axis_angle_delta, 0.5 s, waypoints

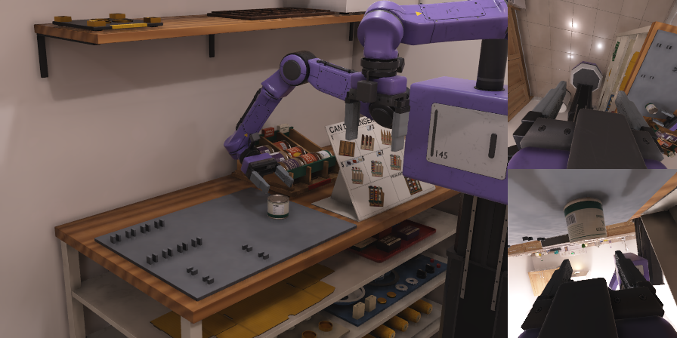R 198 -533 987, 11 93 -36, -99 12 0, 82. L 489 -17 1288, 0 0 -100, 0 -100 0, 94. Base. Camera 1450 620 1599, -67 -67 -31, -71 70 1

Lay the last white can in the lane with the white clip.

right position: 0.0 0.2 -7.1; rotation: 1.00 0.09 -0.01 0.5
left position: 0.0 0.0 0.0
base: 0.0 0.0 0.0
